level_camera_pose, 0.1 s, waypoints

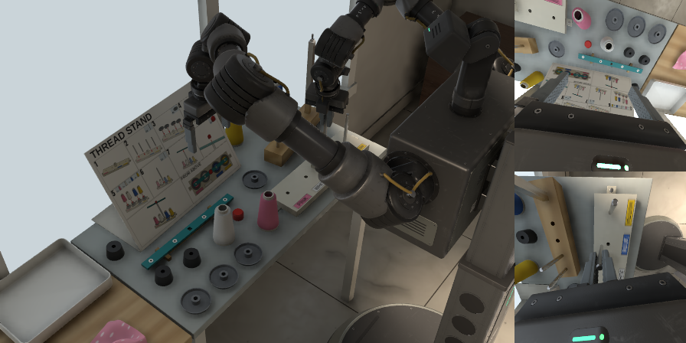R 197 1159 1472, 7 98 17, 91 1 -42, 9. L -116 989 1205, 0 100 0, -63 0 -78, 110. Camera 1309, 0 68 74, 100 0 0
R549790618507598517591501458009 L471747551500600500437500422110

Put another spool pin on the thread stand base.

R552794615507598516591500459000
